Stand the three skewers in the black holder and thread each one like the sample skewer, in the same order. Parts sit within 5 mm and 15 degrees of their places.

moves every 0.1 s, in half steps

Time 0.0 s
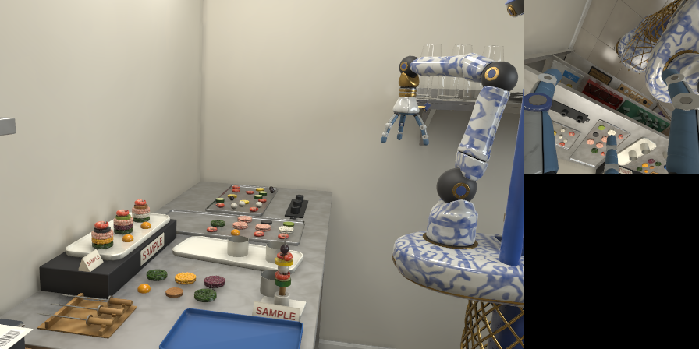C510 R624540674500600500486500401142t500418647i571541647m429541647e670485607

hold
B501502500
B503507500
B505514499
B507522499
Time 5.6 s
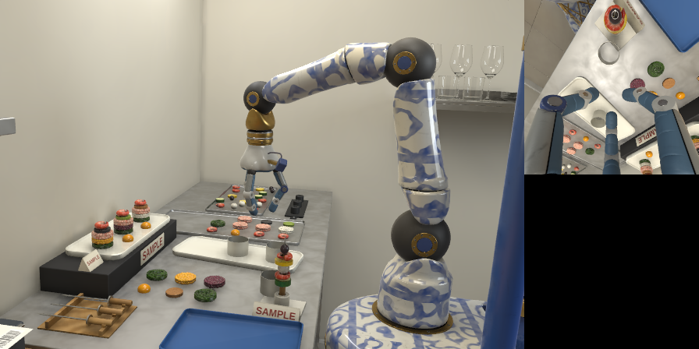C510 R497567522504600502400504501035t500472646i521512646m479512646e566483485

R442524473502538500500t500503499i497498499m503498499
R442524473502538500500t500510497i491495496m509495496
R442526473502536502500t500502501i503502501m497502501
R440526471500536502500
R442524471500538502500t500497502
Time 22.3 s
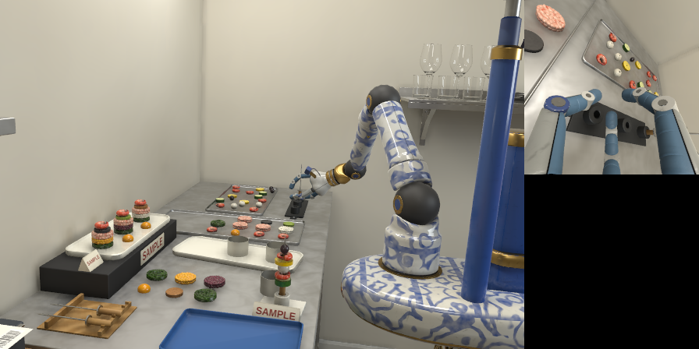C510 R531595680423549541530471591033t500476646i522512646m479512646e585504600

R453484400488492476500
R451484400488494476500
R451484400488494476500
R451486400488492476500
R450488402488492476500
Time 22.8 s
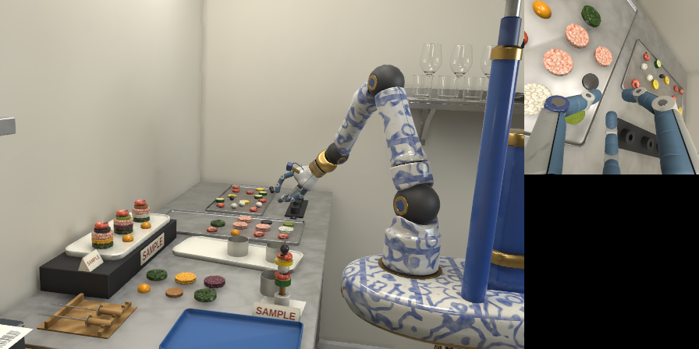C510 R518592652434569530518476595033t500476646i522512646m479512646e581491579

R450488402488494476500
R452490402488494476500
R450492402488494476500
R450494402488494478500
R452494404488496478500
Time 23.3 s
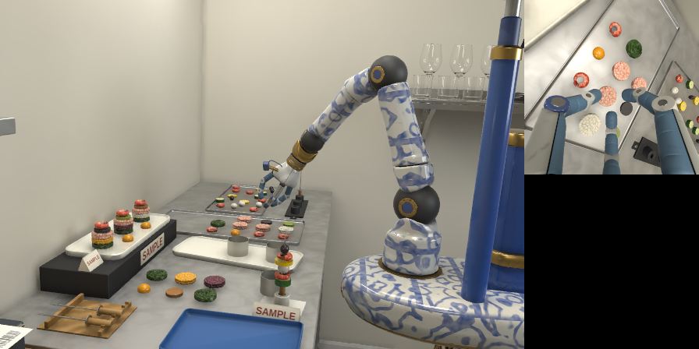C510 R504590625450585518508483598033t500476646i522512646m479512646e578487564

R454496404488496476500
R452496402488494476500
R452498402488494476500
R452500402488496476500
R450500402488496478500
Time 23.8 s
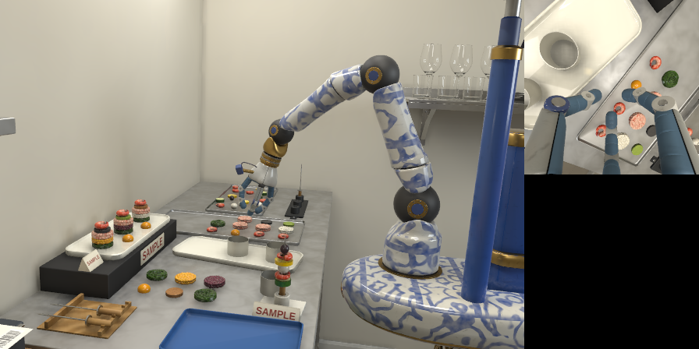C510 R491589597471595507500493600033t500476646i522512646m479512646e569488555

R450500402488494478500
R450500402488494478500
R450500402490496478500
R450498402490494478500
R452500404488494478500
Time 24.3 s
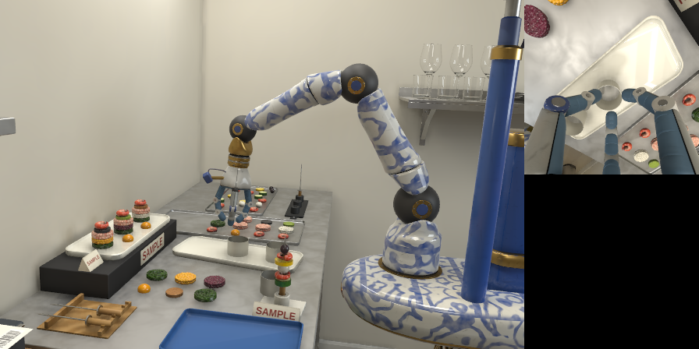C510 R478589569492600496495504600033t500476646i522512646m479512646e555494549

R455500411487496479500
R463500424491496484500
R475500449494496489500
R488500478
R497500495498500500500
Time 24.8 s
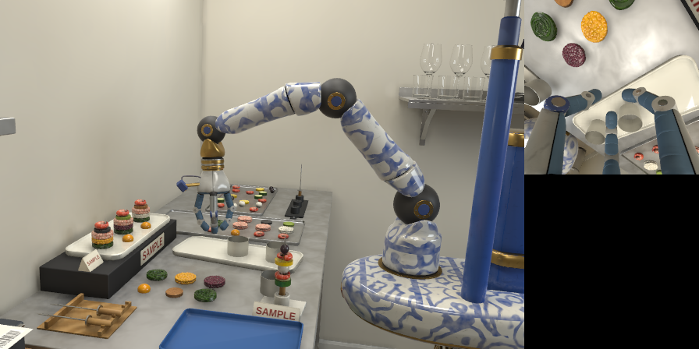C510 R470589552506599489492511599033t500476646i522512646m479512646e543503545

R502500500
hold
hold
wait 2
R502500502
hold
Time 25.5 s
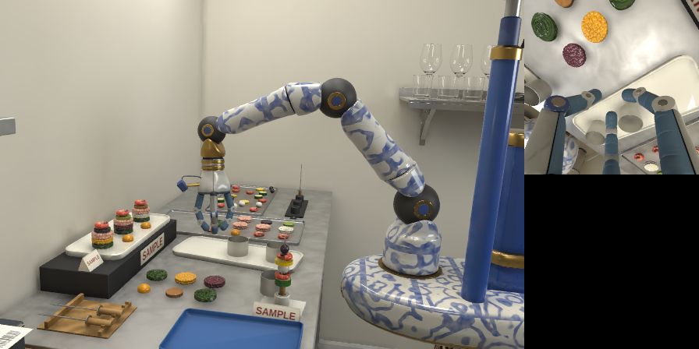C510 R470590552506599489492512599033t500476646i522512646m479512646e543502545

hold
hold
B500502500
B500507500
B501514500
B502522500
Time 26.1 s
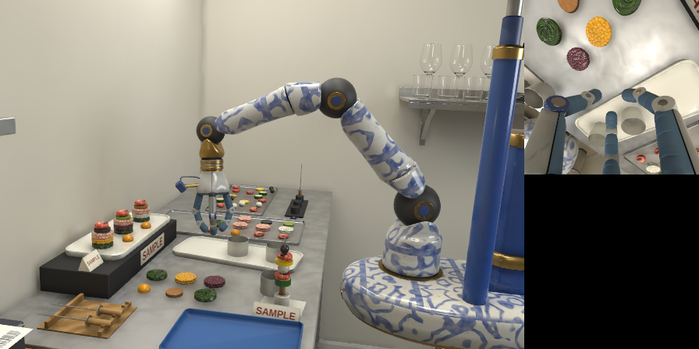C510 R469589548506599488492512599033t500476646i522512646m479512646e543502542

B502529500
B502536500
B503541500
B503546500
B503550500
